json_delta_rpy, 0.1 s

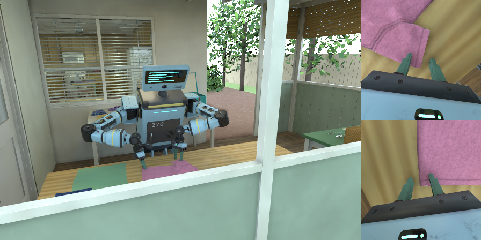R 331 -214 816, 4 22 -98, 100 3 4, 40. L 298 46 815, 12 -14 -98, -91 -42 -5, 46. Base. Camera 1818 -474 1547, -91 32 -26, 34 94 -2

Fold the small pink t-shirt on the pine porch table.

{"right": {"position": {"x": 0.8, "y": 0.4, "z": -0.2}, "rotation": {"roll": 0.3, "pitch": -0.4, "yaw": 0.0}, "grip": 0.34}, "left": {"position": {"x": 1.7, "y": 1.0, "z": -0.1}, "rotation": {"roll": 0.3, "pitch": -0.5, "yaw": -0.5}, "grip": 0.36}}
